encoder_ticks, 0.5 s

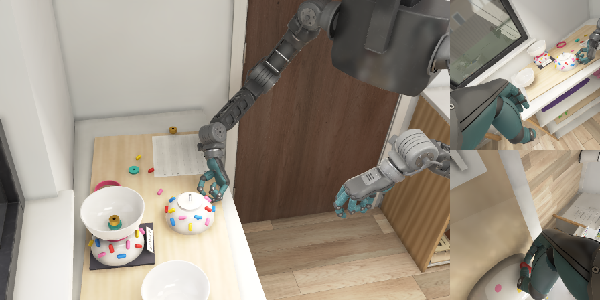R joints 3 28 -11 88 64 -50 -156, 571 -271 43, 90 9 -42, -33 77 -55, 1, tips 17 34 107, 19 56 108, 6 43 72, -10 41 64. L joints 41 42 -29 106 61 -81 -3, 565 204 314, 0 0 -100, -77 64 0, 40, tips 15 -19 125, 23 -74 125, 6 -74 125, -10 -40 66. Torso joints 458. Base. Camera 1455 454 1183, -62 -46 -63, -62 78 4
2085,2369,1923,3046,2780,1480,276,1,17,34,107,19,56,108,6,43,72,-10,41,64,2514,2526,1713,3255,2743,1130,2020,40,15,-19,125,23,-74,125,6,-74,125,-10,-40,66,458,0,0,2048

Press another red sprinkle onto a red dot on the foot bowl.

2082,2370,1924,3049,2780,1480,277,0,18,35,106,18,55,108,6,43,72,-10,41,64,2514,2526,1713,3255,2743,1130,2020,40,15,-19,124,23,-74,125,6,-75,125,-10,-40,66,458,0,0,2048
